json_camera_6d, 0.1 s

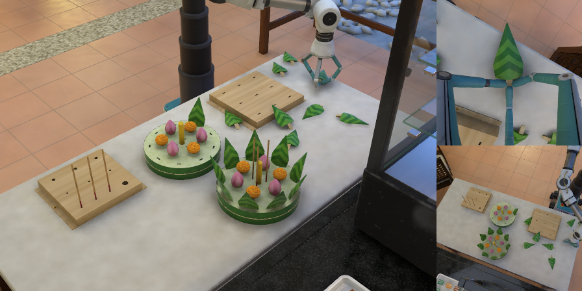R 362 -204 1980, 1 79 62, 64 47 -61, 7, tips 0 -12 166, 10 6 167, -5 3 167. Base. Camera 1056, -1 -78 -62
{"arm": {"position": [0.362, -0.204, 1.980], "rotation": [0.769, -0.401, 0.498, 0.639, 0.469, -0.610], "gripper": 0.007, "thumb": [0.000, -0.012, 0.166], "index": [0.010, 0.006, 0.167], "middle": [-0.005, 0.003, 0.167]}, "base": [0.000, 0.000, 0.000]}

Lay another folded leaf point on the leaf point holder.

{"arm": {"position": [0.340, -0.230, 1.952], "rotation": [0.658, -0.474, 0.585, 0.753, 0.398, -0.524], "gripper": 0.000, "thumb": [0.000, -0.010, 0.166], "index": [0.009, 0.004, 0.166], "middle": [-0.003, 0.002, 0.165]}, "base": [0.000, 0.000, 0.000]}
